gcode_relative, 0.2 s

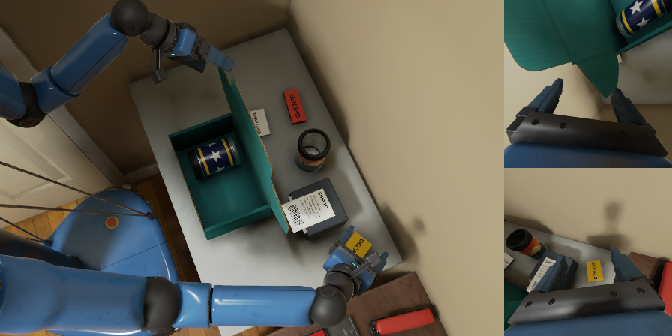R 707 -342 191, 70 37 -62, 46 -89 0, 81. L 552 153 291, 60 -32 -73, -48 59 -66, 91. Base. Camera 400 -407 1301, 13 28 -95, 92 -40 0

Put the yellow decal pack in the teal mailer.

T2 G91 G1 X41.0 Y-1.7 Z17.1 A-12.8 B7.4 C5.4 S90.5
